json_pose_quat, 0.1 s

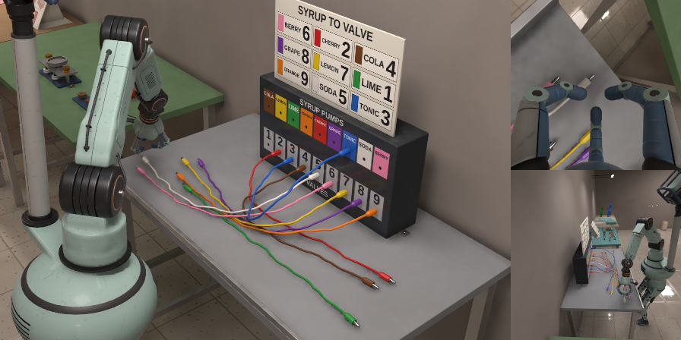R 368 477 62, 10 45 -89, 94 26 24, 30, tips 0 -23 132, 20 11 133, -19 11 132. Base. Camera -477 -1204 1101, 52 68 -52, 79 -61 0
{"arm": {"position": [0.368, 0.477, 0.062], "rotation": [0.093, -0.567, -0.789, -0.218], "gripper": 0.030, "thumb": [0.000, -0.023, 0.132], "index": [0.020, 0.011, 0.133], "middle": [-0.019, 0.011, 0.132]}, "base": [0.000, 0.000, 0.000]}

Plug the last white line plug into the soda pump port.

{"arm": {"position": [0.367, 0.476, 0.052], "rotation": [0.093, -0.567, -0.789, -0.219], "index": [0.020, 0.011, 0.132], "middle": [-0.020, 0.011, 0.132]}}
